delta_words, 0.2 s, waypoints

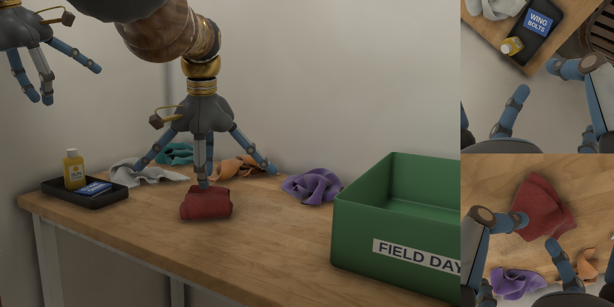R -53 249 796, 1 99 14, 8 -14 99, 41, tips 0 -30 179, 146 0 158, 0 31 179, -143 0 160. L -409 83 833, 14 97 22, 75 4 -66, 41, tips 0 30 179, 146 0 158, 0 -30 179, -144 0 160. Base. Camera 339, 0 25 97, 100 0 0

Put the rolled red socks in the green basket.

R left 1 down 5 near 10 tipaway 1 ccw 2 close 1t500500500i500500500m500500500r496500496 L right 0 tipaway 0 close 1t500500500i500500500m500500500r497500497 B500500500
